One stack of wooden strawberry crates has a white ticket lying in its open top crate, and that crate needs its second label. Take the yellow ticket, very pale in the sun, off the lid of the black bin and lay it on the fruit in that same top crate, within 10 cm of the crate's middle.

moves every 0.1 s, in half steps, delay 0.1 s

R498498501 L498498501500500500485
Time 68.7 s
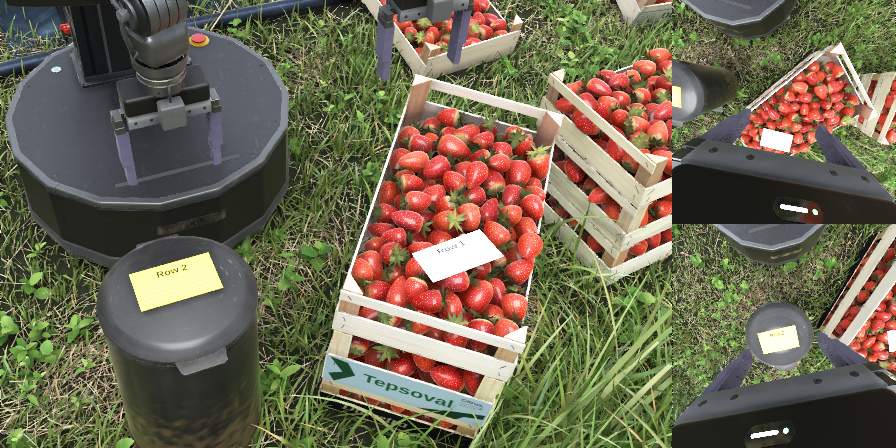C547 R449714472500600500592500539110e403594522 L538701520500600500592500539110e507586583

R494498505 L485504492498506501500
R488498510 L465514477496516501500
R477498519 L447522464493524501500
R463500531 L433530454491530502500
R454498538 L425534450490534503500
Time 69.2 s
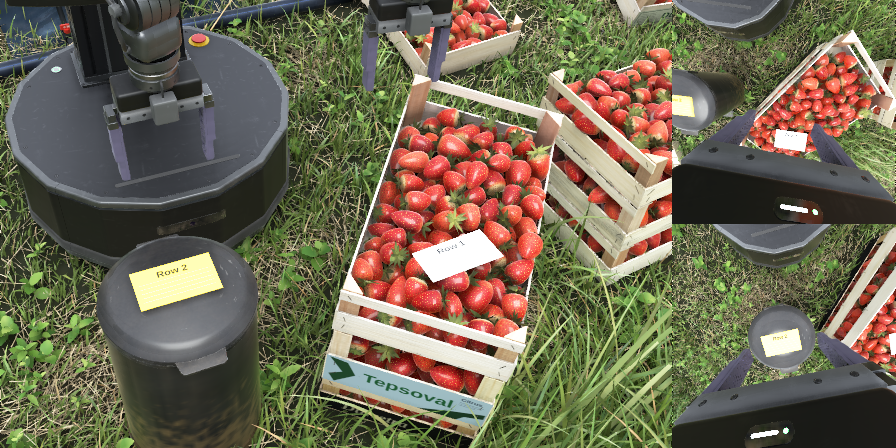C547 R445714475500600500592500539110e402592523 L529706514498600496597502526095e507587581

R448498543 L425532450490536503500
R446498547 L425532450490536503500
R443500547 L425532450488534505500
R448500543 L427532449489534506500
R455498540 L427532449491534505500
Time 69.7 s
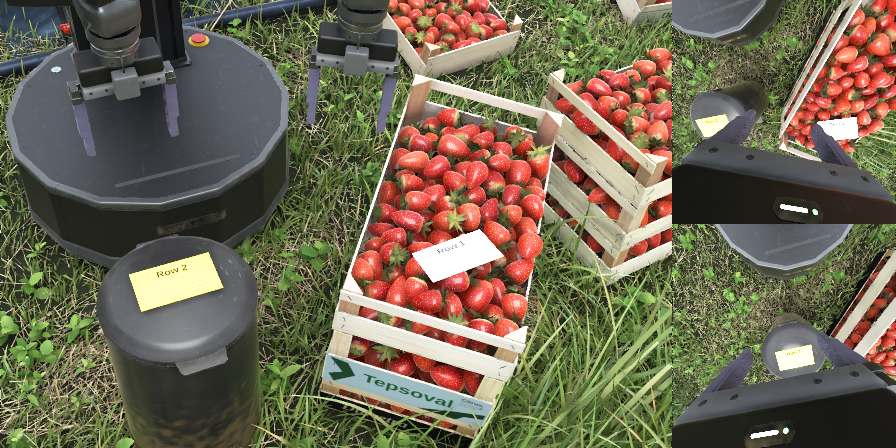C547 R431714488500600500592500539110e393583528 L508715500492599489599507492095e506592572

R463498531 L425534450490534503500
R474498522 L425534450490534503500
R485500513 L425532450488534505500
R494500505 L426532452488534505500
L426534452490534503500
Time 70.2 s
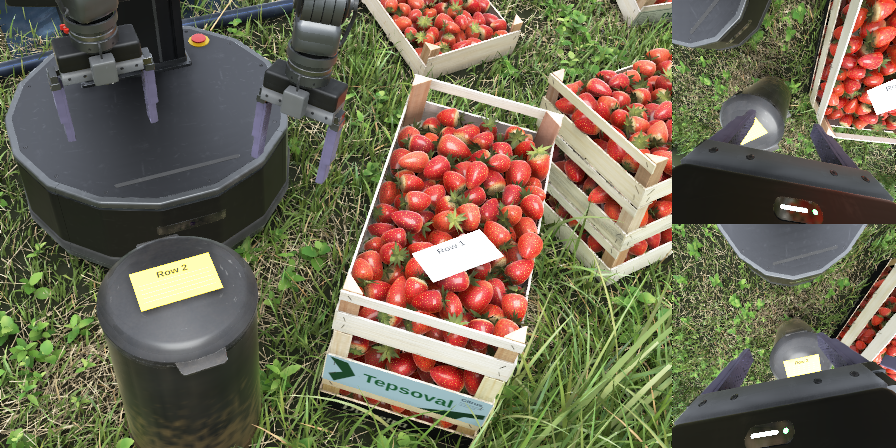C547 R423714494500600500592500539110e387579532 L487725485483597484591509459095e505602561

L426536452490534503500
L428538453488534505500
L428540453488534505500
L429542455490534503500
L430544457490534503500
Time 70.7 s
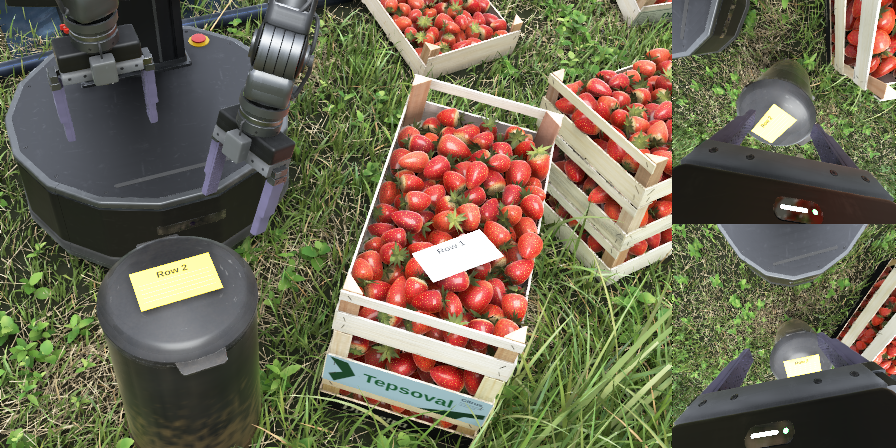C547 R423714494500600500592500539110e387579532 L466737472474595482571507430095e501618550

L433546457490532503500
L436548457490532503500
L445542465490528503500
L458534475491522502500
L476520484494514502500
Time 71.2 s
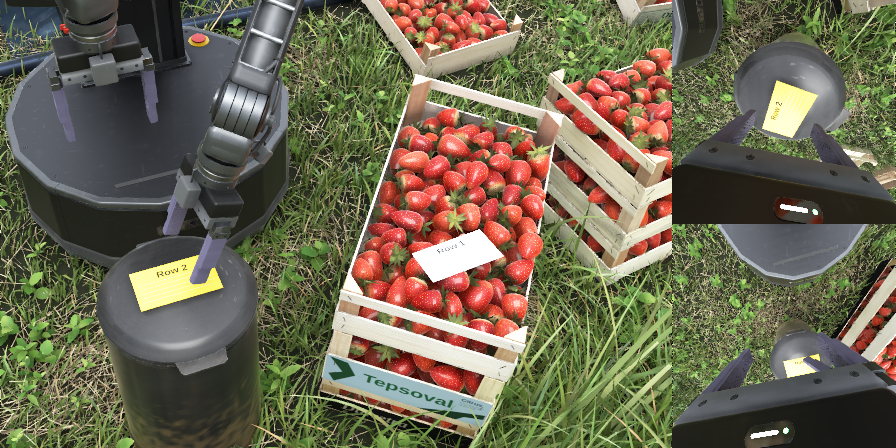C547 R423714494500600500592500539110e387579532 L449749461466592484547502412095e493639541

L489510493496506501500
L496502498
L498500501500500500500
L500498500
hold
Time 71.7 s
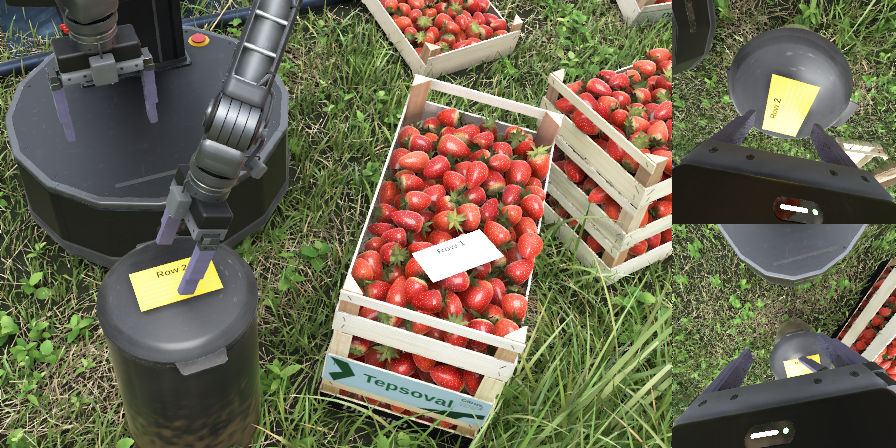C547 R423714494500600500592500539110e387579532 L447752459464592484543501409095e490644540

hold
hold
R500498503
L501496502
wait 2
L498500501500500500497
L492514499498502501496
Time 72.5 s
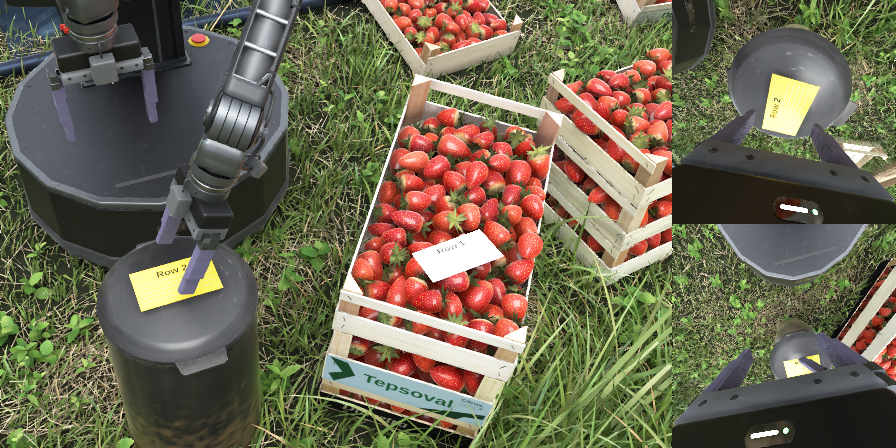C547 R423714494500600500592500539110e387579532 L447752459464592484543501410095e490644540

L485528494498504504500
L488532495498502504500
L492526496497500503497
L496516498
L500510500497500500497
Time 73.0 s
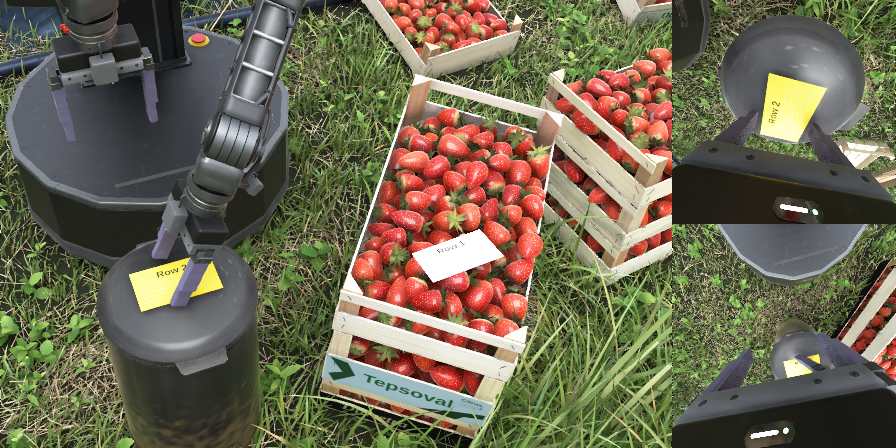C547 R423714494500600500592500539110e387579532 L444759458461591483541501409088e487652539

hold
L498500501500500500497
hold
L498498501500500500497
hold
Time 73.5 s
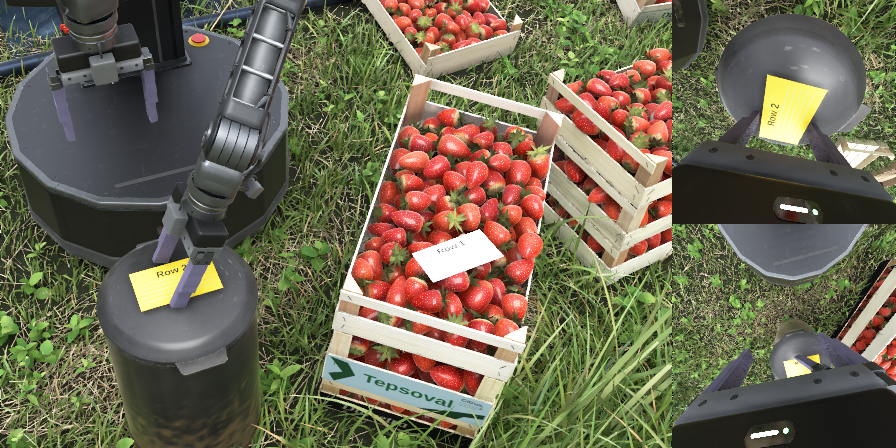C547 R423714494500600500592500539110e387579532 L444760458462591483541500409079e487653539

L500498500500500500497
hold
L500498503500500500497
hold
hold
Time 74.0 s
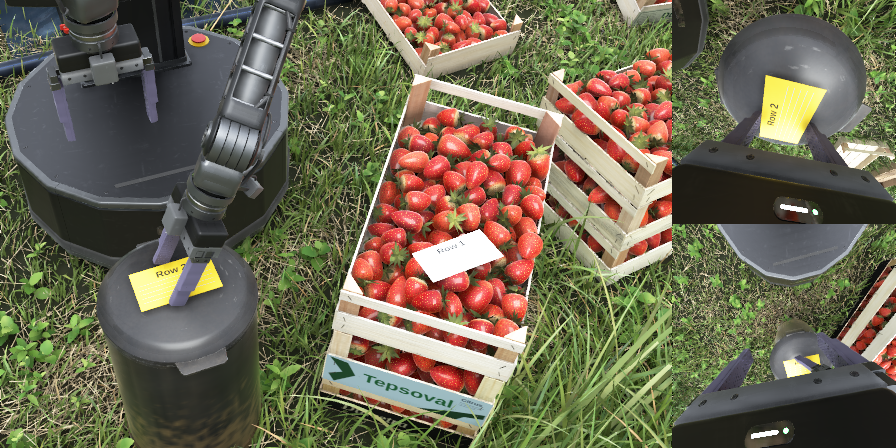C547 R423714494500600500592500539110e387579532 L444760458462591483541500409075e487653539

L501484502
L505466503
L518452506
L527446511
L533452514
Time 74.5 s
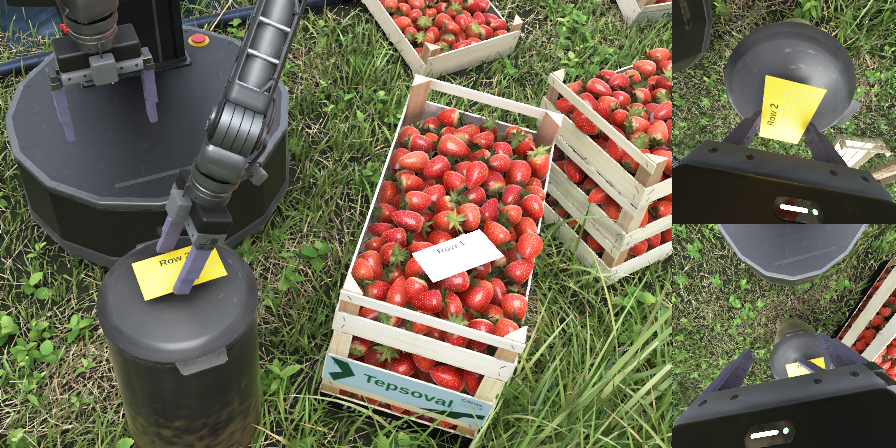C547 R423714494500600500592500539110e387579532 L447752459462591483541500409075e490647540

L533466514
L519482510
hold
L501498502
hold
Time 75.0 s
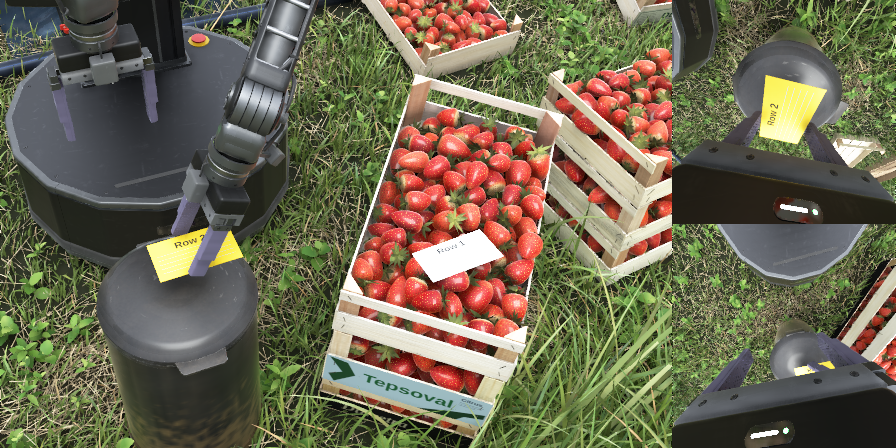C547 R423714494500600500592500539110e387579532 L452746461462591483541500409075e496640543

L505498503
L527490514500498500500
L556482527500496500500
L575478537500494500500
L588478544500494500500e563474544
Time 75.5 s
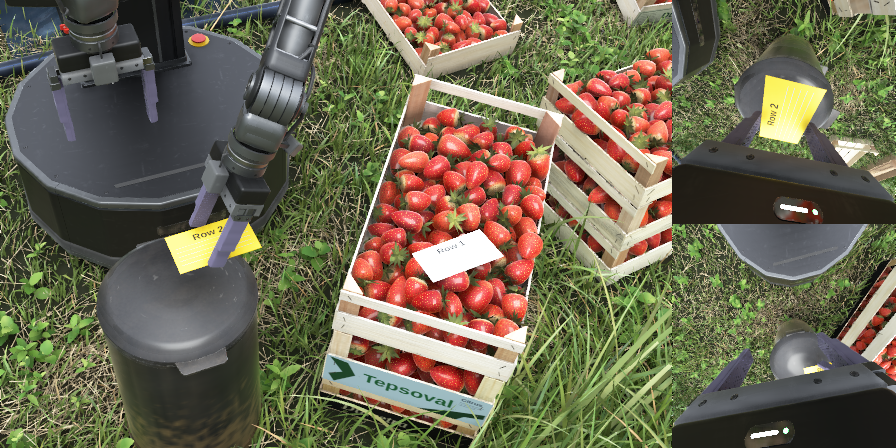C547 R423714494500600500592500539110e387579532 L461743465462591482543500410075e501636545

L592480546500494500500e562478550
L592482546502492499500e554480549
R498498501 L594486547503492500500e549486550
L595492546501494502500
L595496546500494500500
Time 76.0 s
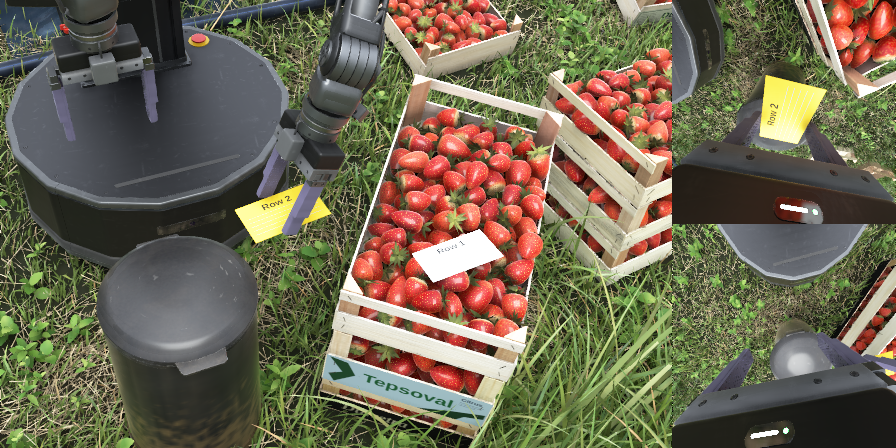C547 R423713494500600500592500539110e387579532 L487739477464591480549500413075e518629559

L594498547502492499500
L595498546502492499500
L594498544500494500500
L595498546500494500500
L595498546502492499500
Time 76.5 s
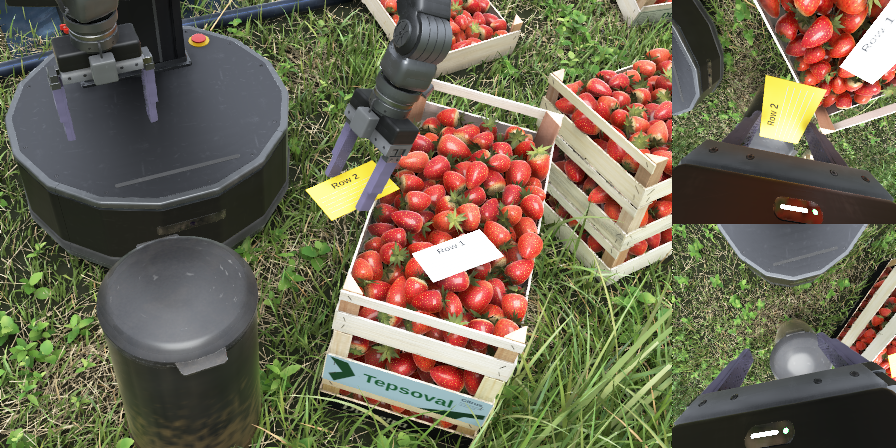C547 R423713494500600500592500539110e387579532 L514739490465591477555500417075e528628573

L594498547502492499500
L592500546500492500500
L591512544500492500500
L587528542502494499500
L573552535502494499500
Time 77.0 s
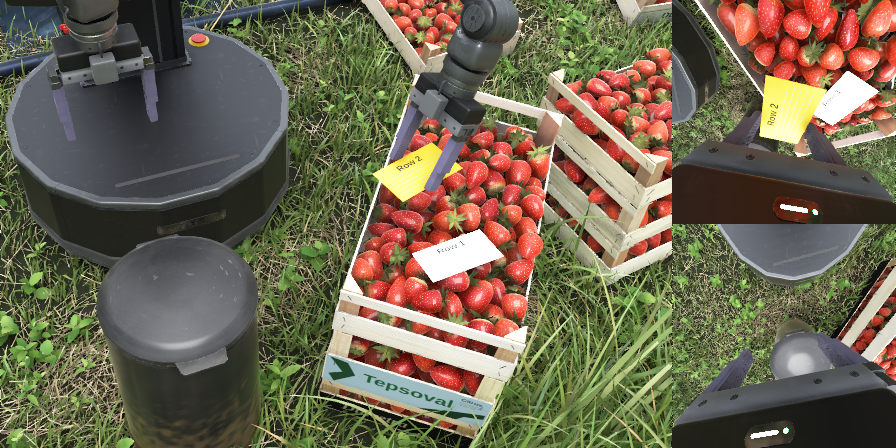C547 R423713494500600500592500539110e387579532 L541741503467591475561501421075e534631584

L557570528
L534572519499498498500
L515560508
L504538502
L500520500
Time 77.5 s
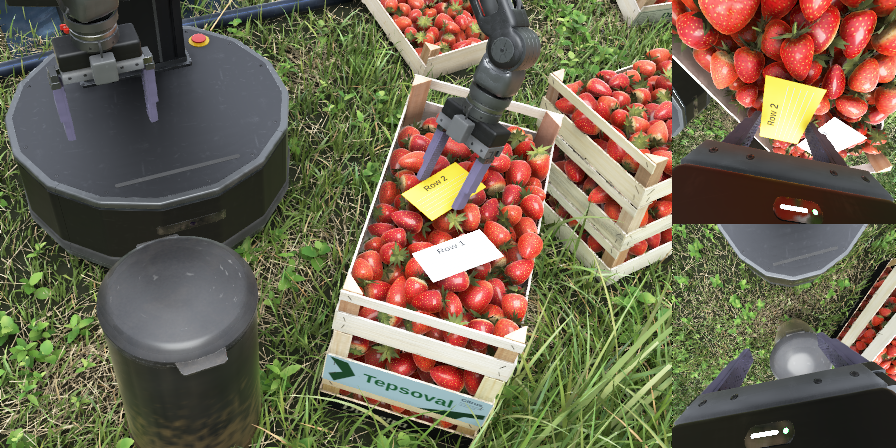C547 R423713494500600500592500539110e387579532 L552758508468591475563501422075e534648584

hold
hold
hold
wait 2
L497498500
hold
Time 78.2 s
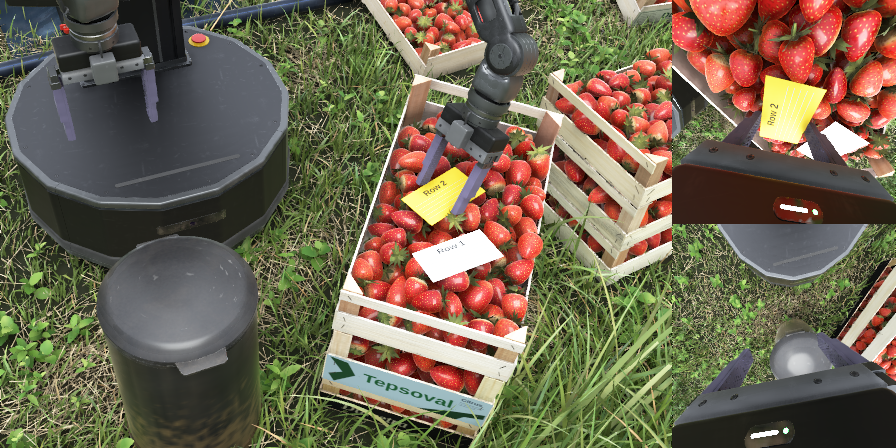C547 R423713494500600500592500539110e387579532 L552760508468591475563500422075e534650583

hold
L499496498
hold
hold
L498498501500500500516
hold
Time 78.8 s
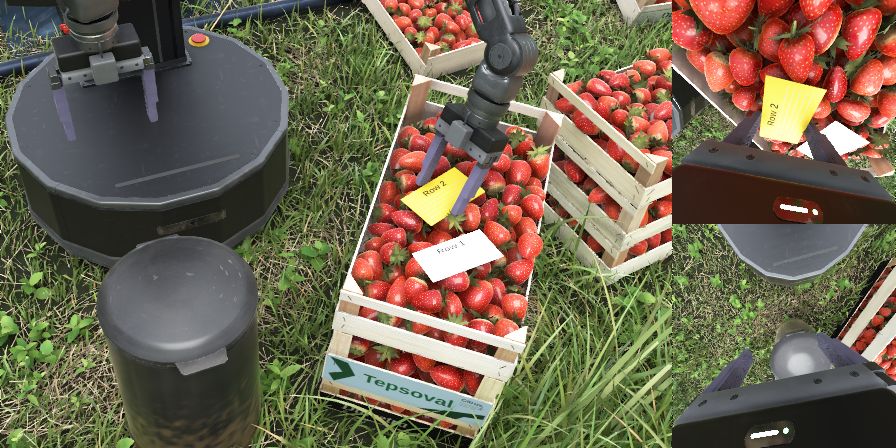C547 R423713494500600500592500539110e387579532 L552760508468591475563500422075e534650583

hold
hold
hold
hold
L498494501
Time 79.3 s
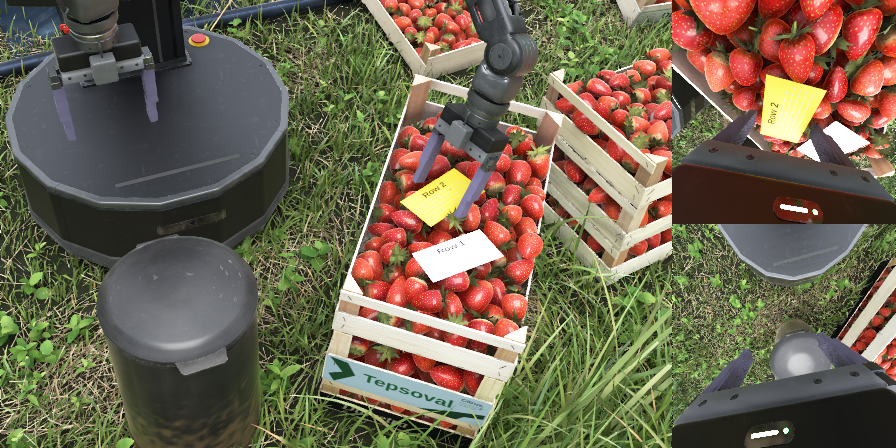C547 R423713494500600500592500539110e387579532 L552760508468591475563500422091e534650583

L500480503
L503460503
L509440508
L517428514
L522426521
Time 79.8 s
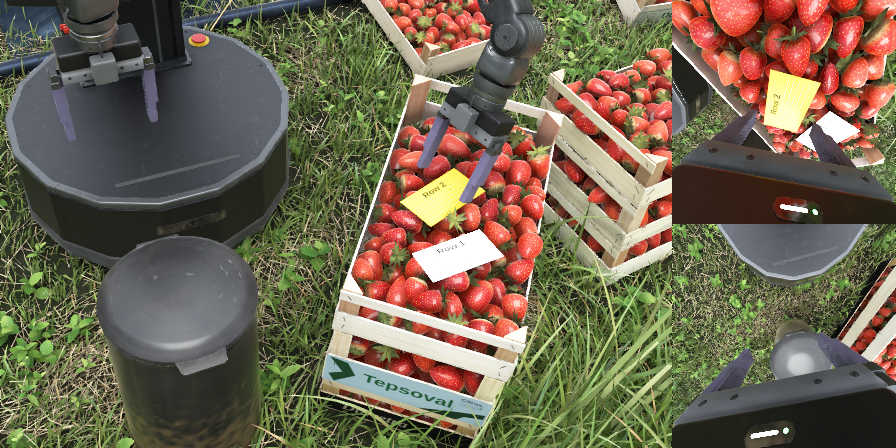C547 R423713494500600500592500539110e387579532 L554750509469591474563500423091e535643585

L525430524
L525440524
L522452521
L512472511
L504490505
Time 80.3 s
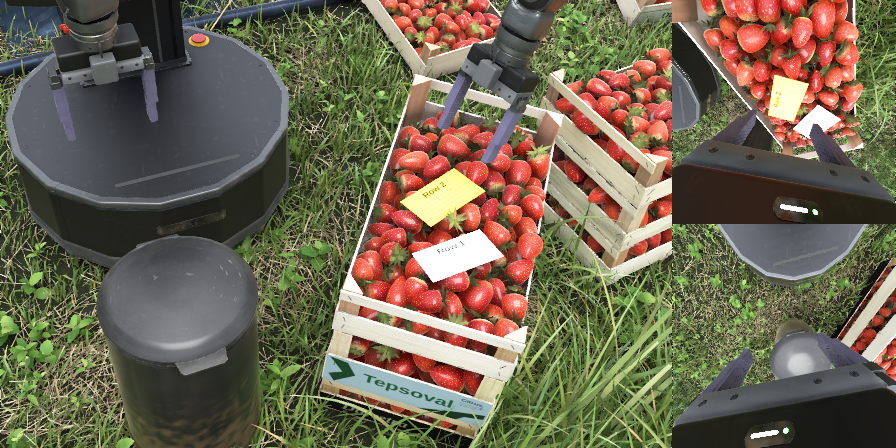C547 R423713494500600500592500539110e387579532 L560734515469591474563500423091e536632591

hold
hold
hold
hold
hold
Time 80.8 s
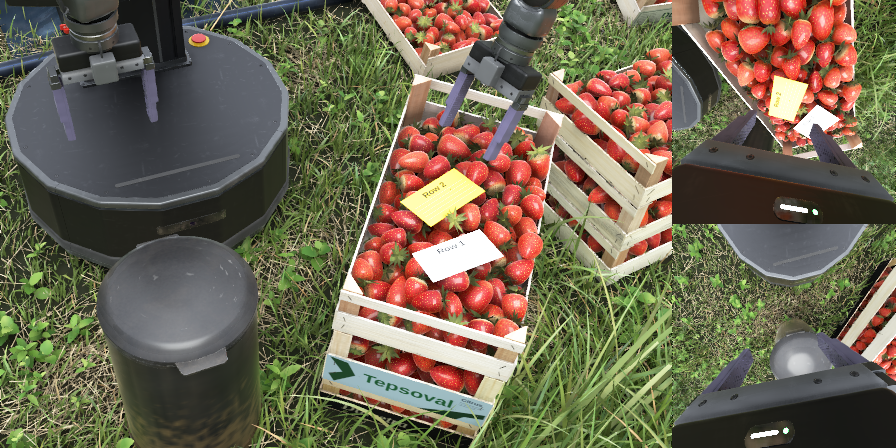C547 R423713494500600500592500539110e387579532 L561734515468591475563500422091e536632592

hold
hold
hold
hold
hold
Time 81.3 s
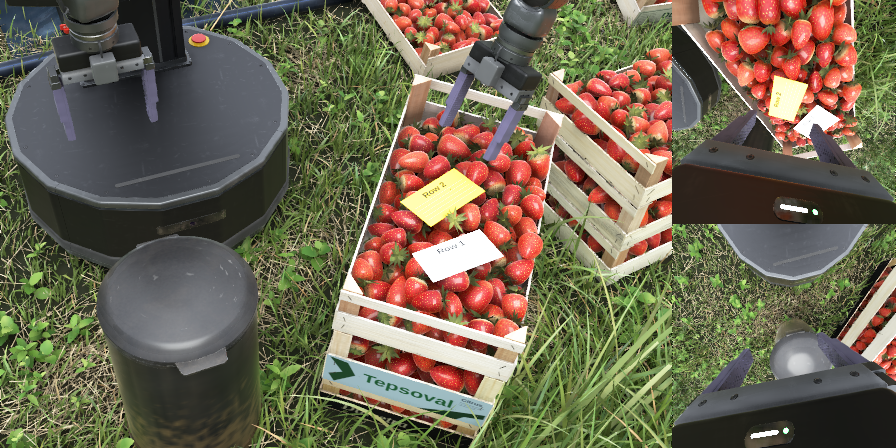C547 R423713494500600500592500539110e387579532 L561734515468591475563500422091e536632592

done
